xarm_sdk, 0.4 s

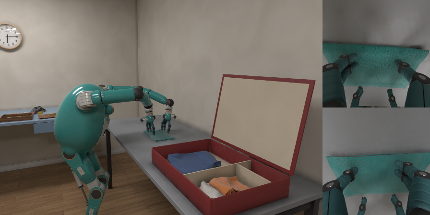R 482 112 46, 12 5 -99, -34 94 1, 84, tips 0 -51 146, 12 50 147, -12 50 147. L 604 160 46, -13 -5 -99, 34 -94 0, 84, tips 0 51 146, 12 -51 147, -12 -50 147. Base. Camera 464 -1794 608, 5 98 -18, 100 -5 0
right.set_servo_cartesian([482.3, 112.0, 45.6, 179.7, 7.3, -160.1])
right.set_gripper_position(568)
right.move_thumb(0.0, -51.2, 145.8)
right.move_index(11.5, 50.0, 146.9)
right.move_middle(-11.5, 50.5, 147.1)
left.set_servo_cartesian([604.3, 159.7, 46.1, 179.8, 8.2, 19.9])
left.set_gripper_position(568)
left.move_thumb(0.0, 51.2, 145.9)
left.move_index(11.5, -50.5, 147.0)
left.move_middle(-11.5, -49.8, 146.9)
base.move(0.0, 0.0, 0.0)

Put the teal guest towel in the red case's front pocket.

right.set_servo_cartesian([484.3, 113.2, 23.6, 179.6, 7.9, -160.4])
right.set_gripper_position(572)
right.move_thumb(0.0, -50.8, 145.7)
right.move_index(11.5, 50.4, 146.9)
right.move_middle(-11.5, 50.8, 147.1)
left.set_servo_cartesian([602.2, 159.5, 25.1, 179.7, 8.0, 20.0])
left.set_gripper_position(570)
left.move_thumb(0.0, 50.7, 145.8)
left.move_index(11.5, -50.9, 147.0)
left.move_middle(-11.5, -50.2, 146.9)
base.move(-0.1, 0.1, 0.0)
